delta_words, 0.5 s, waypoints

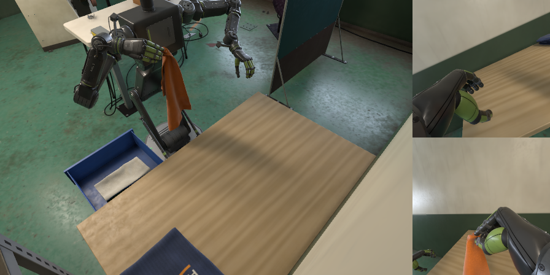R -208 531 923, 79 53 32, 58 -45 -68, 0, tips 14 36 124, 22 50 126, 4 47 125, -13 47 122, -27 49 109. L 162 835 1160, 5 86 -50, -62 42 66, 57, tips 15 -12 125, 21 -84 125, 4 -84 125, -12 -81 122, -26 -83 111. Base. Camera 1849, -3 76 65, 100 5 0

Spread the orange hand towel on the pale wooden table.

R right 20 down 1 away 12 tipnear 10 ccw 10 tipright 3t505532484i497480490m501491495r500500500l499500501 L right 2 up 11 near 6 cw 4 tipleft 5 close 20t501484498i500512499m500508499r500502500l499501498 B500500500
